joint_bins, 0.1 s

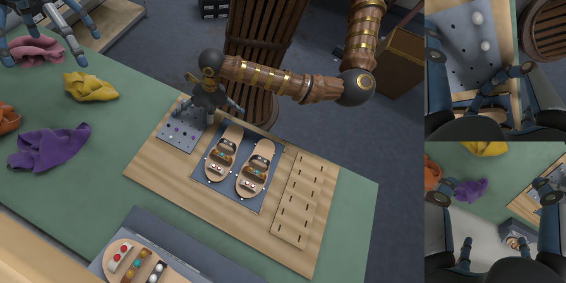R joints 93 92 -68 109 95 -95 -43, 555 -607 350, 28 1 -96, 47 87 14, 195, tips 0 -110 179, 109 0 179, 0 109 179, -109 0 179. L joints 1 71 -90 100 71 -93 110, 492 -207 23, 0 0 -100, -98 -21 0, 13, tips 0 16 162, 141 0 162, 0 -17 162, -141 0 162. Torso joints 266. Camera 945 -174 743, -42 0 -91, -13 99 6

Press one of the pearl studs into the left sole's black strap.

128 128 128 128 128 128 128 255 128 128 128 128 128 128 128 128 128 128 128 128 128 129 129 129 129 127 129 12 128 127 128 126 128 129 128 129 127 130 128 129 128
